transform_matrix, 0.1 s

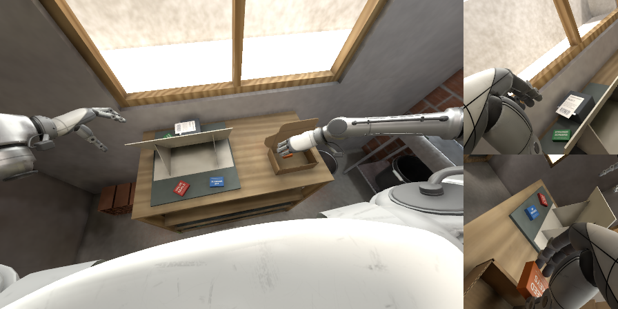R 455 -340 931, 34 9 -94, -5 100 7, 38, tips 14 23 134, 25 79 135, 6 76 135, -12 73 132. L 542 330 1114, 14 -27 -95, -86 44 -25, 100, tips 9 7 134, 25 -109 136, 6 -109 135, -11 -110 132. Base. Head -11 58. Camera 122 -13 1537, 52 -10 -85, -19 -98 0
right matrix: -0.938 -0.053 0.342 0.455 -0.025 0.996 0.085 -0.340 -0.345 0.071 -0.936 0.931; gripper: 0.038; thumb: 0.014 0.023 0.134; index: 0.025 0.079 0.135; middle: 0.006 0.076 0.135; ring: -0.012 0.073 0.132
left matrix: -0.491 -0.860 0.142 0.542 -0.855 0.444 -0.269 0.330 0.169 -0.253 -0.953 1.114; gripper: 0.100; thumb: 0.009 0.007 0.134; index: 0.025 -0.109 0.136; middle: 0.006 -0.109 0.135; ring: -0.011 -0.110 0.132
base: 0.000 0.000 0.000
head: -0.191 1.012

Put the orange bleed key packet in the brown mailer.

right matrix: -0.939 -0.045 0.341 0.461 -0.021 0.997 0.074 -0.379 -0.343 0.063 -0.937 0.895; gripper: 0.023; thumb: 0.013 0.035 0.132; index: 0.024 0.070 0.134; middle: 0.007 0.074 0.135
left matrix: -0.491 -0.860 0.142 0.542 -0.855 0.443 -0.271 0.330 0.170 -0.254 -0.952 1.114; middle: 0.006 -0.110 0.135
